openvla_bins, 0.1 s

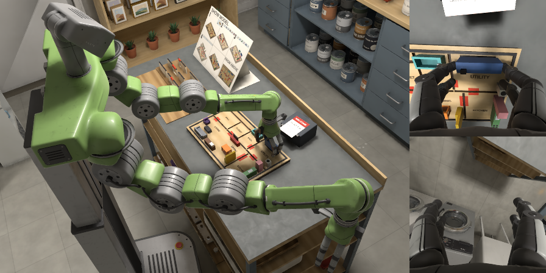R 372 308 1111, 10 67 73, 60 -62 50, 126, tips 18 -74 147, 18 74 147, -18 74 147, -18 -74 147. L 277 36 1704, 10 68 73, 53 58 -62, 75, tips 18 48 147, 18 -44 147, -18 -53 147, -18 53 147. Base. Camera 1353, -10 -68 -73

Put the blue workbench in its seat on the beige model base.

128 128 128 128 128 128 255 128 128 128 128 128 128 128 128 128 128 128 128 128 128 129 128 128 129 122 128 128 128 128 128 128 128 128 128 128 128 128 128 128 128
